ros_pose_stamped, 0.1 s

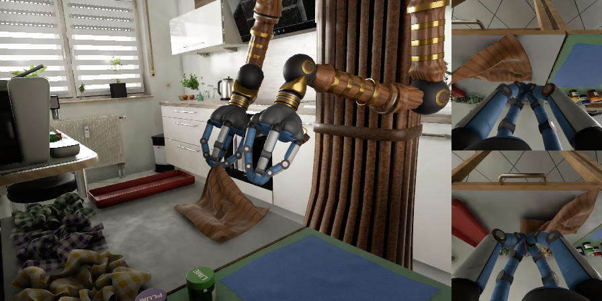R 524 -88 870, 53 0 -85, 60 71 38, 9, tips 0 -15 177, 13 0 176, 0 14 175, -8 0 173. L 533 108 877, 53 0 -85, -59 71 -37, 1, tips 0 10 180, 11 -1 181, -1 -11 180, -12 0 180. Base. Camera 1007 630 1100, -58 -79 -22, -80 60 -5
right_pose: {position: {x: 0.5244, y: -0.0879, z: 0.8703}, orientation: {x: 0.369, y: 0.887, z: 0.107, w: 0.256}}
right_gripper: {position: 0.0091}
right_thumb: {thumb_x: 0.0000, thumb_y: -0.0146, thumb_z: 0.1768}
right_index: {index_x: 0.0126, index_y: 0.0004, index_z: 0.1756}
right_middle: {middle_x: -0.0005, middle_y: 0.0141, middle_z: 0.1749}
right_ring: {ring_x: -0.0077, ring_y: 0.0004, ring_z: 0.1731}
left_pose: {position: {x: 0.5330, y: 0.1075, z: 0.8772}, orientation: {x: -0.363, y: 0.890, z: -0.106, w: 0.255}}
left_gripper: {position: 0.0009}
left_thumb: {thumb_x: 0.0000, thumb_y: 0.0097, thumb_z: 0.1797}
left_index: {index_x: 0.0115, index_y: -0.0009, index_z: 0.1809}
left_middle: {middle_x: -0.0005, middle_y: -0.0108, middle_z: 0.1803}
left_ring: {ring_x: -0.0121, ring_y: -0.0004, ring_z: 0.1804}
base: {forward: 0.0000, left: 0.0000, turn_left: 0.000}

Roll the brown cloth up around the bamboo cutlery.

right_pose: {position: {x: 0.5215, y: -0.0882, z: 0.8688}, orientation: {x: 0.369, y: 0.887, z: 0.107, w: 0.256}}
right_gripper: {position: 0.0000}
right_thumb: {thumb_x: 0.0000, thumb_y: -0.0068, thumb_z: 0.1725}
right_index: {index_x: 0.0005, index_y: 0.0004, index_z: 0.1686}
right_middle: {middle_x: 0.0002, middle_y: 0.0051, middle_z: 0.1693}
right_ring: {ring_x: -0.0015, ring_y: 0.0002, ring_z: 0.1700}
left_pose: {position: {x: 0.5323, y: 0.1073, z: 0.8756}, orientation: {x: -0.367, y: 0.889, z: -0.102, w: 0.252}}
left_gripper: {position: 0.0000}
left_thumb: {thumb_x: 0.0000, thumb_y: 0.0042, thumb_z: 0.1769}
left_index: {index_x: 0.0035, index_y: -0.0009, index_z: 0.1769}
left_middle: {middle_x: -0.0005, middle_y: -0.0029, middle_z: 0.1757}
left_ring: {ring_x: -0.0039, ring_y: -0.0011, ring_z: 0.1759}
base: {forward: -0.0001, left: 0.0000, turn_left: 0.000}
